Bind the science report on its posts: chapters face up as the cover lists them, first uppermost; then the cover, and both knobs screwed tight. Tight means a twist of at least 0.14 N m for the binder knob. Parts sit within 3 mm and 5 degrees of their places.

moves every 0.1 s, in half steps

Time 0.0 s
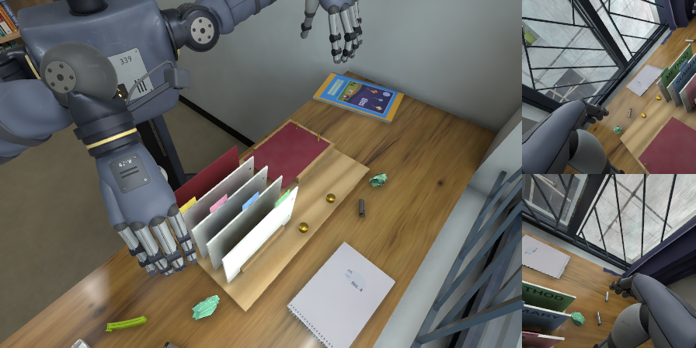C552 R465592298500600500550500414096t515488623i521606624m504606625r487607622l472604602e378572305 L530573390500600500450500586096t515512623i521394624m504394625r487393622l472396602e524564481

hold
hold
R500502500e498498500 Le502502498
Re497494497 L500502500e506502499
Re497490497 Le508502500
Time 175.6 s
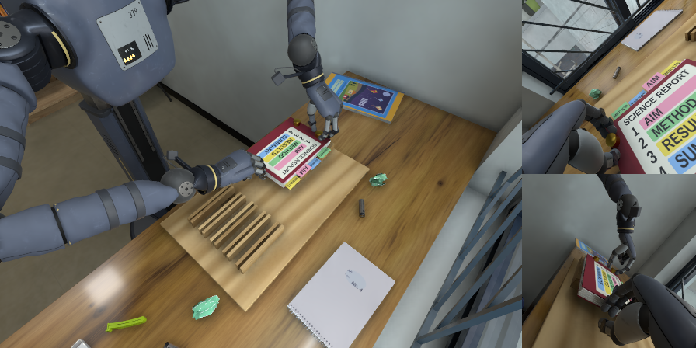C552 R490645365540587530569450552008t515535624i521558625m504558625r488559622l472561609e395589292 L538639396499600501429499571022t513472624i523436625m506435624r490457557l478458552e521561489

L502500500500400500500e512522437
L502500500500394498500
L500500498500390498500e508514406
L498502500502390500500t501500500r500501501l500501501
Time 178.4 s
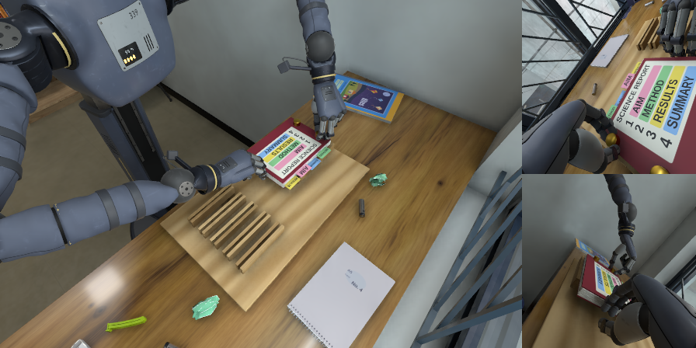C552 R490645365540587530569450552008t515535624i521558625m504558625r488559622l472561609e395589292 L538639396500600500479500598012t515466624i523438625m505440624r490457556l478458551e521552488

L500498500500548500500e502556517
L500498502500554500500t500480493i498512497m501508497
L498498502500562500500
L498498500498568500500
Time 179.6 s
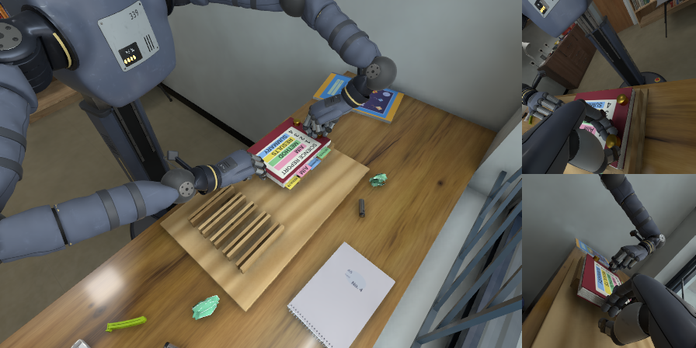C552 R490645365540587530569450552008t515535624i521558625m504558625r488559622l472561609e395589292 L538639395499600499599501484013t515468624i523439625m506440624r489457555l478458551e523572454

L497498503502574498500t499494498i500503499m500501499
L499498504502524498500t498500500i500499500m500499500
L501500504502466498500t498501499i500498500m500497500e505496522
L501500504500416498500t498502499i500496500m500496500
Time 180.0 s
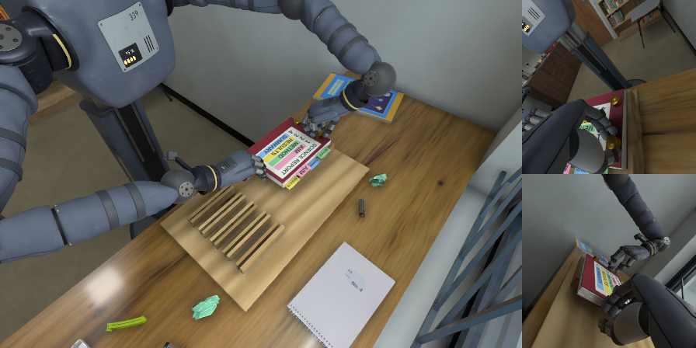C552 R490645365540587530569450552008t515535624i521558625m504558626r488559622l472561609e395589292 L538639396499600500598501481018t515471624i523438625m506438624r489457555l478458551e522572449

L501500504500390498500i500496500e518496602
L501498504500382498500t501500500i500501500m500498501r500502505l501502504
L500498502500380500500t501501501i500504501m500502502r501503511l501503509
L500500502500382500500i500504500e499486615
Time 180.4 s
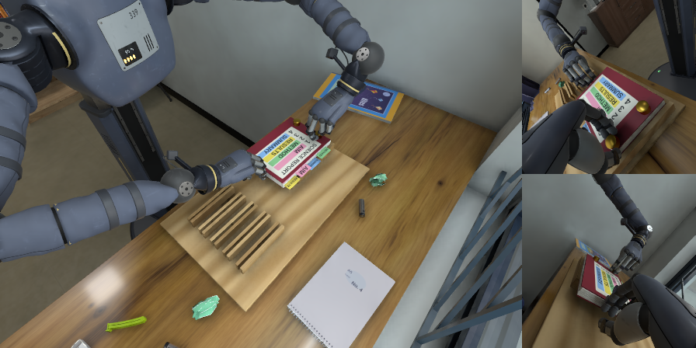C552 R490645365540587530569450552008t515535624i521558625m504558626r488559622l472561609e395589292 L538639396500600501578500562020t515472624i523438626m506436625r490460563l479461557e524572471

Rm500501500 L500500500500416502500i500504500m500504501
L500498500498462502500t500497499m500501499r500500501
L502500500498490500500t501486497i499507498m500506497r500500498l500499498
Lt502474491i498512495m500511494r500500497l501500497
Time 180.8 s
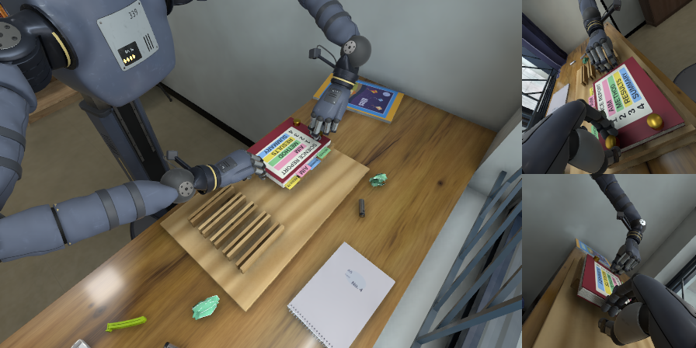C552 R490645365540587530569450552009t515535624i521558625m504559625r488559622l472561609e395589292 L538639396499600500559500581014t516469624i524441625m506438625r491460565l479461559e523570481

Lt503467485i497517492m499516492r500500497l501500497
Lt503470486i497516493r500500497l501500497
Lt503471487m499517492r500500497
Lt502475489i498513495m500515493l500500498
